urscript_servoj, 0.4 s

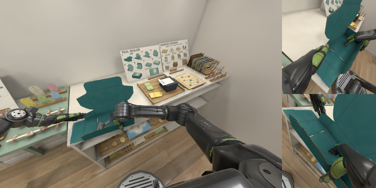R joints 58 15 -77 104 36 -82 54, 424 57 862, -10 -6 -99, 88 47 -11, 87, tips 14 -6 124, 21 97 126, 4 95 125, -13 99 121, -27 96 107. L joints 66 69 -83 84 129 -61 -9, 427 293 900, -49 -55 -68, -86 42 28, 30, tips 55 -104 74, 27 -144 96, 4 -154 102, -17 -142 101, -39 -121 88. Torso joints 430. Base. Camera 100 -17 1404, 71 -16 -68, -22 -98 0
servoj([1.0069, 0.2545, -1.3450, 1.8104, 0.6217, -1.4372, 0.9415]) # right
rq_move(23) # right
set_thumb([0.014, -0.006, 0.124]) # right
set_index([0.021, 0.097, 0.126]) # right
set_middle([0.004, 0.095, 0.125]) # right
set_ring([-0.013, 0.099, 0.121]) # right
set_little([-0.027, 0.096, 0.107]) # right
servoj([1.1444, 1.2098, -1.4417, 1.4702, 2.2587, -1.0565, -0.1490]) # left
rq_move(175) # left
set_thumb([0.055, -0.104, 0.074]) # left
set_index([0.027, -0.144, 0.096]) # left
set_middle([0.004, -0.154, 0.102]) # left
set_ring([-0.017, -0.142, 0.101]) # left
set_little([-0.039, -0.121, 0.088]) # left
set_torso([0.430])
set_base([0.000, 0.000, 0.0000])

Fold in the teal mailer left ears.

servoj([1.0008, 0.2426, -1.3528, 1.7671, 0.6572, -1.4375, 0.9197]) # right
rq_move(3) # right
set_thumb([0.015, -0.006, 0.124]) # right
set_index([0.022, 0.100, 0.126]) # right
set_middle([0.006, 0.109, 0.127]) # right
set_ring([-0.013, 0.100, 0.121]) # right
set_little([-0.028, 0.099, 0.105]) # right
servoj([1.1450, 1.2027, -1.4405, 1.4580, 2.2601, -1.0624, -0.1534]) # left
rq_move(174) # left
set_thumb([0.056, -0.104, 0.074]) # left
set_index([0.028, -0.145, 0.092]) # left
set_ring([-0.018, -0.145, 0.097]) # left
set_little([-0.040, -0.123, 0.085]) # left
set_base([0.000, 0.000, 0.0005])
